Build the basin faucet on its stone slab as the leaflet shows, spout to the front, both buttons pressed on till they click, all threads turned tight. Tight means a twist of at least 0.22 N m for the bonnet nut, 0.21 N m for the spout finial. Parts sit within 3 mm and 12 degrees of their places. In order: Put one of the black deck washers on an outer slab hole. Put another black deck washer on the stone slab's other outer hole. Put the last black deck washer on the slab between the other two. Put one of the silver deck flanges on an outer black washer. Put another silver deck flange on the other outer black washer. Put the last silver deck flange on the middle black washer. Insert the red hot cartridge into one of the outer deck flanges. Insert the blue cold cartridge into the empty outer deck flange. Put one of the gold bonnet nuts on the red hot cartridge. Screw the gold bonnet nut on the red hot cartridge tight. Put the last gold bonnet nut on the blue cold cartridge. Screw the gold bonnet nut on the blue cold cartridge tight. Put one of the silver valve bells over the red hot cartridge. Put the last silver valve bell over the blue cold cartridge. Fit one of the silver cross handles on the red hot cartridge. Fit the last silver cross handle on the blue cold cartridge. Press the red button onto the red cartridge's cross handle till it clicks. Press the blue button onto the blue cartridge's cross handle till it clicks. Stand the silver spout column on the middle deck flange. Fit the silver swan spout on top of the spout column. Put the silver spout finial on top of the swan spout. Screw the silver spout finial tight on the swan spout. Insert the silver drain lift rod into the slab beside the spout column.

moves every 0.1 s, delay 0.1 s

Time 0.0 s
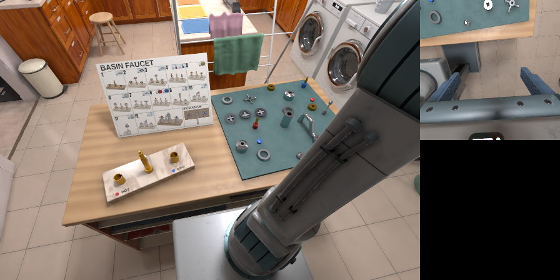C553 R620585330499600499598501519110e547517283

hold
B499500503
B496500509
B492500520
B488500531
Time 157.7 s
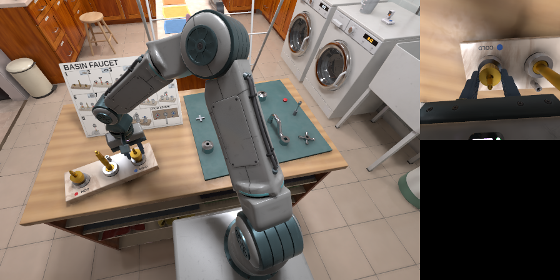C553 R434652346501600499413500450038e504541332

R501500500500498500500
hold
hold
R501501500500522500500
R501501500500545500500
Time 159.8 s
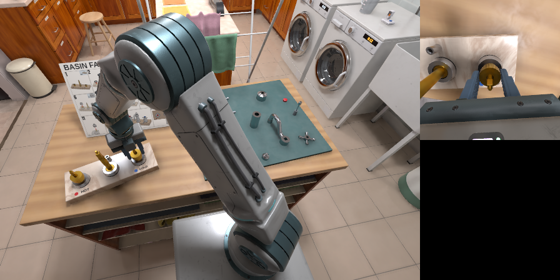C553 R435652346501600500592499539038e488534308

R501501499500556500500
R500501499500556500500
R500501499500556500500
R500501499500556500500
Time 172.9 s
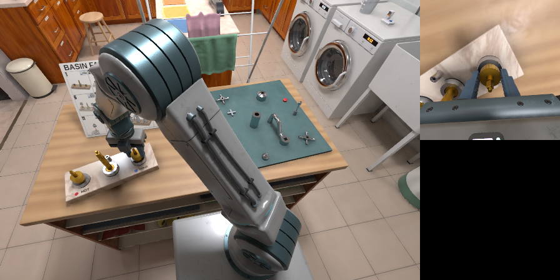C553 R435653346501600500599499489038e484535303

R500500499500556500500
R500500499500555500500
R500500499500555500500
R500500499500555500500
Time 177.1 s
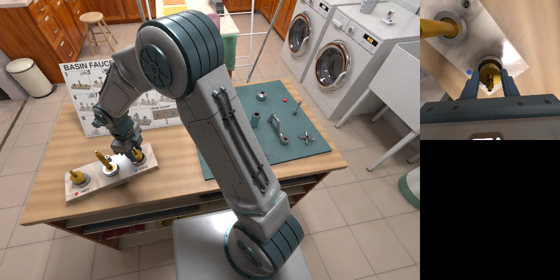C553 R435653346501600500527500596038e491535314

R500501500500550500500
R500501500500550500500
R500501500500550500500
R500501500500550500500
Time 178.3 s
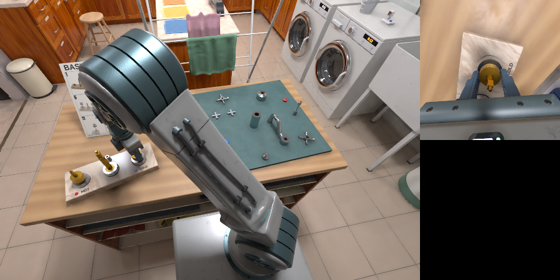C553 R434653346501600499567499425038e480536299

R501501500500517500500
R501501499500517500500
R501501499500516500500
R501501499500517500500
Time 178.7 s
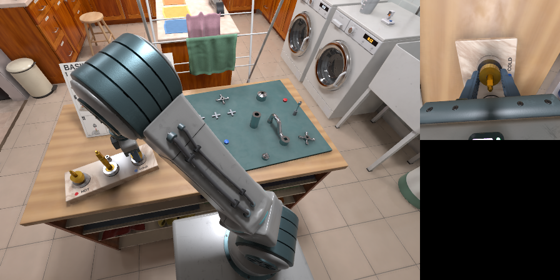C553 R434653346501600499545499411038e478536297

R501501499500517500500e495502493
R501501499500517500500
R501501499500516500500
R501501499500511500500
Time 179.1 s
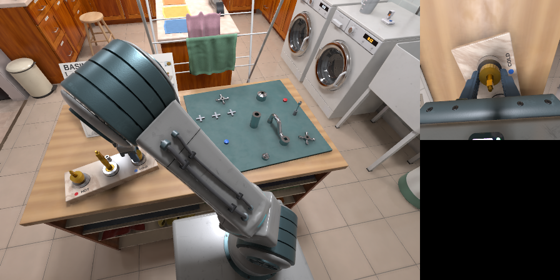C553 R434653346501600499523499403038e477537295

R501501499500506500500
hold
hold
R500500500500500500500
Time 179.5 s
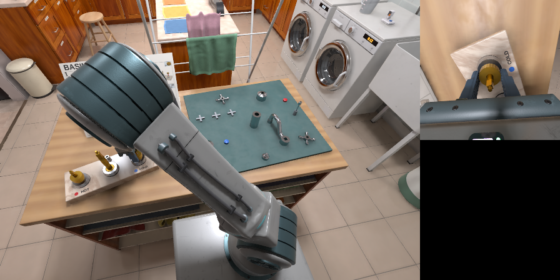C553 R434653346500600500514500401038e476537294

hold
hold
hold
R500500500500500500514
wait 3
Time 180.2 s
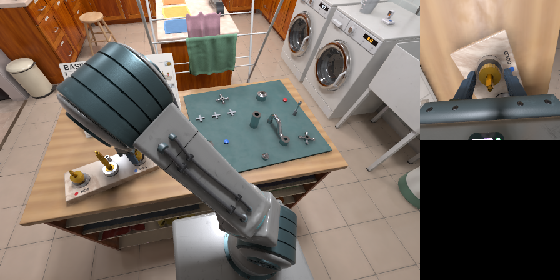C553 R434653346501600500514500401052e476537294

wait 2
R501489500500501500500
R504479500500500500500
R516478502500494500500
R528485506500487500500
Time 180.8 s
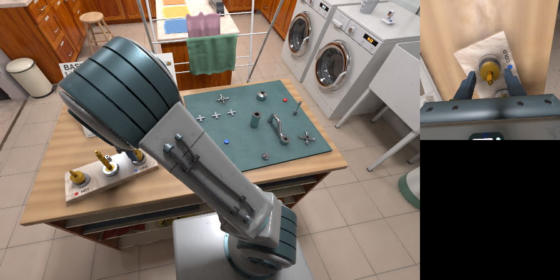C553 R436647346500600500515500401052e478535293

R535493509500484500500
R537499509500483500500
R537501509500482500500
R537501509500482500516
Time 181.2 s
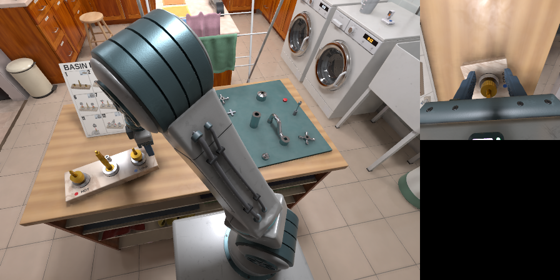C553 R450645349500600500538500407052e488529295

R538501509500482499500
R538502509500482499500
R537502509500482500500
R537501509500483500500
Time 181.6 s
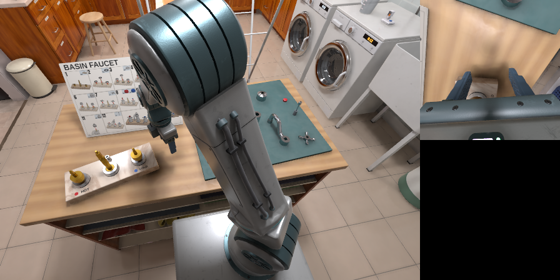C553 R466645353500600500561500421068e497526298

R537501509500483500500
R538501509500482499500
R538501509500482499500
R537501509500482500500
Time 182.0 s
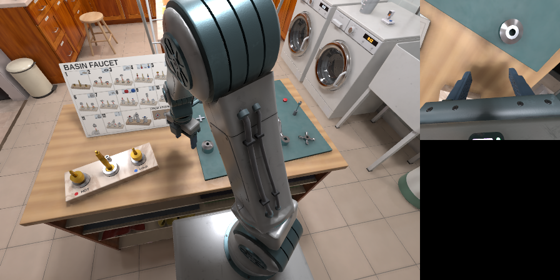C553 R482646357500600500580500440068e504524300

R537502509500483500500
R536503509500483500500
R527508507500487499500
R516513504500492499500
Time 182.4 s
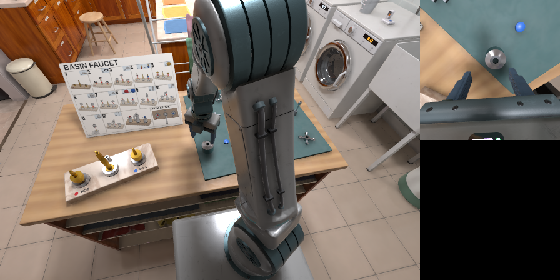C553 R498648361500600499593500463068e512523305

R506510502
R502504501
hold
R500500499
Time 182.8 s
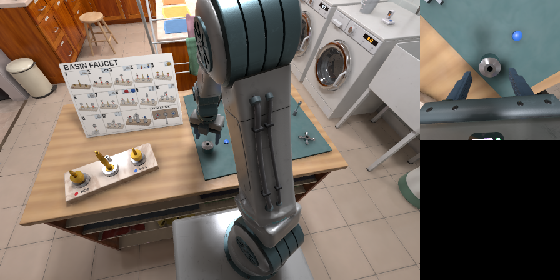C553 R500650361500600499594499466068e511524307

R500501499
R500508500
R500516500
R500521500
R501522500
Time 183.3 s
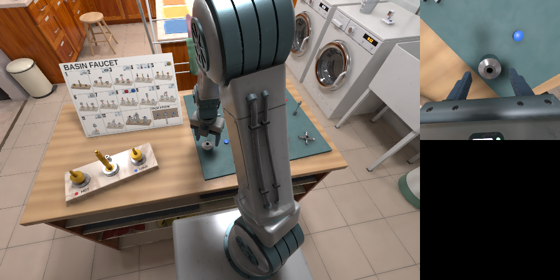C553 R500654361500600499594499466068e510525309

R501519500
R500515500500500500489
R500509500
R500504500
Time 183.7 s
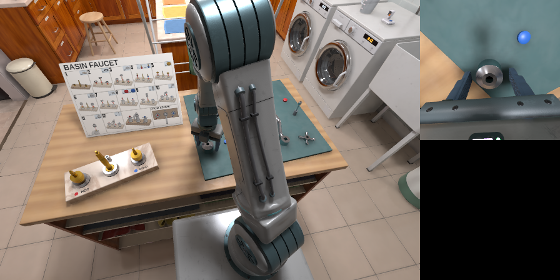C553 R500662361501600499594499466057e508529315

R500501500
hold
R500500500500500500460
R500500500500500500460
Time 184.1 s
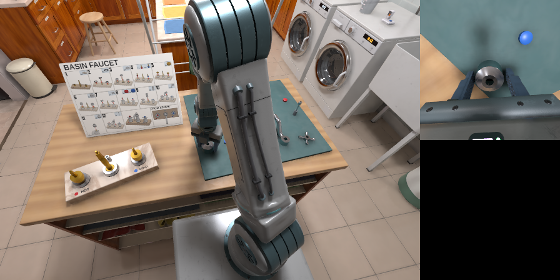C553 R500663361501600499594499466057e507529316

R500500500500500500490
R500500500500500500490
R500500500500500500490
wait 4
R500490500
R498479498500499500500
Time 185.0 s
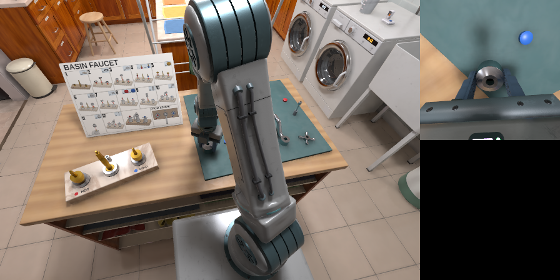C553 R500663361501600499594499466047e507529316

R486473490500495500500
R473474480500491500500
R463478473500487500500
R458483470500485500500
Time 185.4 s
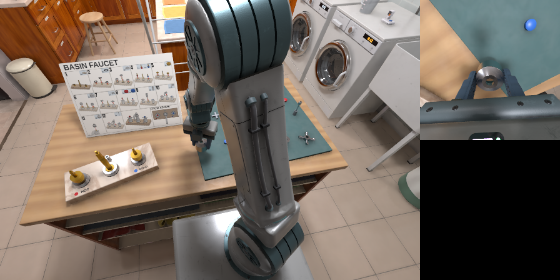C553 R492652356501600500597499474047e509525306

R456486468500484500500
R456486468500484500500
R456485468499485500500
R456486469499485501500
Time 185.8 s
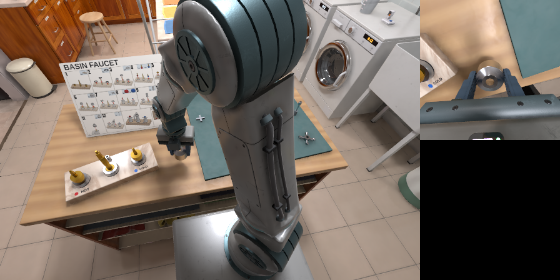C553 R474646342501600500600499498047e508521296

R456486469500485501500
R456485469500484500500
R455485470500484500500
R453486473499484500500
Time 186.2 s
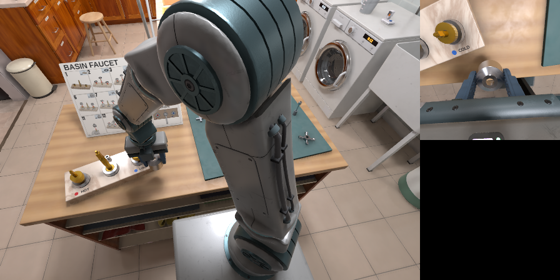C553 R455640329501600500598499521047e506521291

R451486477499484500500
R450485481500484500500
R449485485500484501500e476509499
R447486490500484501500
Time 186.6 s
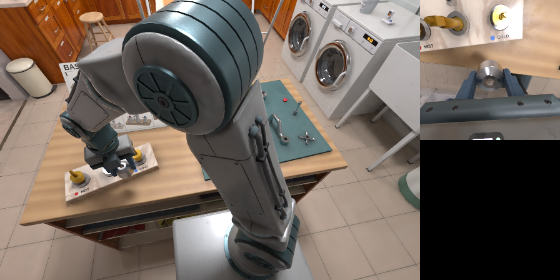C553 R434633320501600500590499543047e499523289

R446486495500485501500
R446486500500485500500
R447486505500485500500
R447488509500486501500
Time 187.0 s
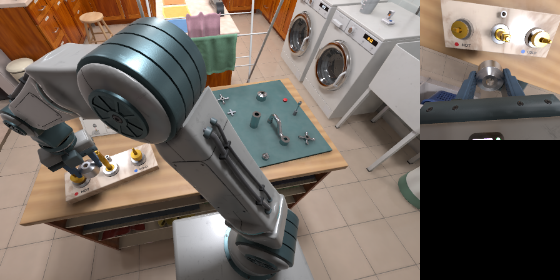C553 R411627318501600500578499563047e487529291

R450495512500487501500
R457504512500489500500
R471517509500492500500
R485527505500496501500
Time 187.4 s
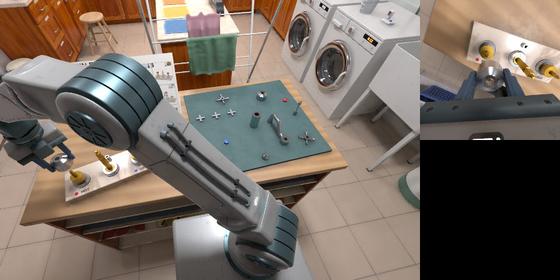C553 R391627323502600500566499576047e472541297

R495530502
R500529500
R501526500
R501522500
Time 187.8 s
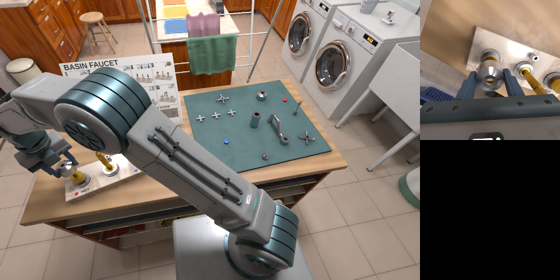C553 R389640323501600500564500577047e466547299

R500512500
R500504500
hold
R501500500
hold
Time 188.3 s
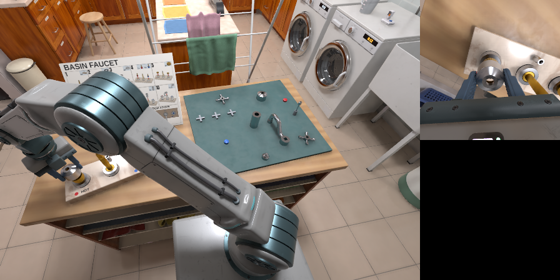C553 R389644324501600500564500577047e465549300

hold
R500501500
R500504500
R500506500
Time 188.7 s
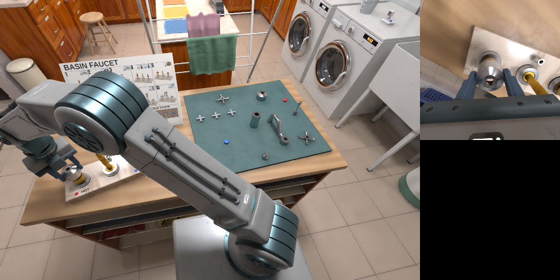C553 R389645324501600500564500577047e465549300

R500505500
R500505500
R500505500
R500505500
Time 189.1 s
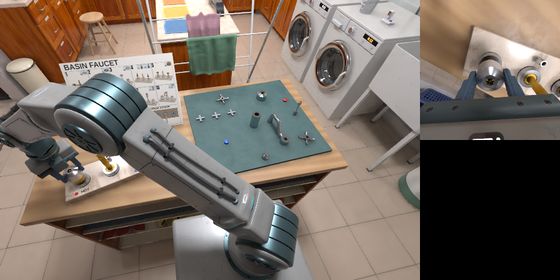C553 R389648323501600500564500577047e464550300

R500505500
R501505500
R501505500
R500505500
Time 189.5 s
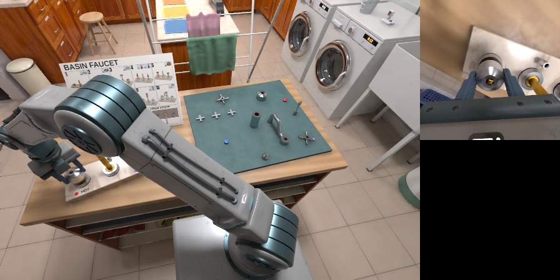C553 R389650324501600500564500577047e463551300

R500506500
R500506500
R501505500
R501505500
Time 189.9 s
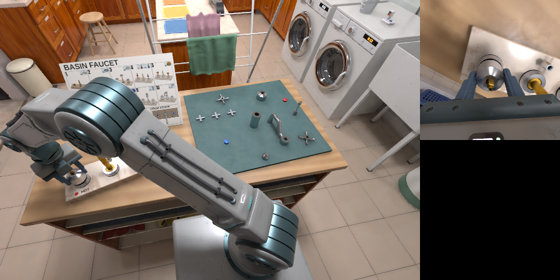C553 R389653323501600500564500577047e463552301

R500505500
hold
hold
hold
R501500500500500500514
